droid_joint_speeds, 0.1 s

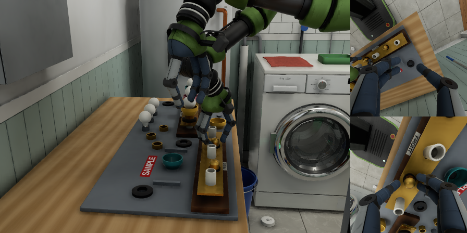R joints -39 22 41 4 -103 6, 380 36 76, 0 0 -100, 84 54 0, 33, tips 0 -26 145, 12 24 146, -12 24 147. L joints 1 -10 114 -32 -80 -127, 437 287 271, 0 0 -100, 57 82 0, 33, tips 0 25 145, 12 -25 147, -12 -25 147. Torso joints 840. Base. Camera 373 971 470, 12 -94 -33, -99 -13 -1

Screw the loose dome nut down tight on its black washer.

[-0.02, -0.03, 0.07, -0.03, -0.01, 0.00, 0.74, 0.000, 0.000, 0.000, 0.000, 0.000, 0.000, 0.000, 0.000, 0.000, 0.00, 0.00, 0.00, 0.00, 0.00, 0.00, 0.74, 0.000, 0.000, 0.000, 0.000, 0.000, 0.000, 0.000, 0.000, 0.000, 0.000, 0.000, 0.000, 0.00]
